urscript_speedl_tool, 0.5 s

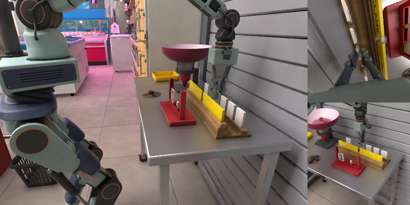R 264 259 738, 0 100 0, -99 0 -11, 18. Base. Camera 1076, 0 37 93, 100 1 0

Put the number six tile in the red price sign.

speedl(in_tool([-0.001, 0.000, 0.008, 0.00, 0.00, 0.00]), a=5)
rq_move(255)
set_base([0.000, 0.000, 0.000])
